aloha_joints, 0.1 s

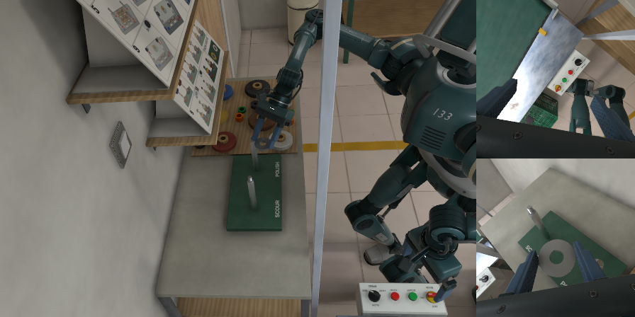R joints 110 60 -106 114 -100 47 29, 536 -185 1019, 59 36 -72, 52 -85 0, 53. L joints -15 109 24 120 110 -89 36, 349 360 1012, 0 0 -100, 0 -100 0, 110. Torso joints 347. Base. Camera 781 654 1906, -13 -66 -74, -94 31 -12
[-0.253, 1.895, 0.424, 2.090, 1.918, -1.548, 0.625, 1.00, 1.927, 1.041, -1.848, 1.986, -1.739, 0.826, 0.511, 0.48, 0.347, 0.000, 0.000, 0.000]

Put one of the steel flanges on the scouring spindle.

[-0.251, 1.892, 0.423, 2.091, 1.917, -1.549, 0.625, 1.00, 1.884, 0.886, -1.816, 1.851, -1.703, 0.789, 0.468, 0.39, 0.347, 0.000, 0.000, 0.000]
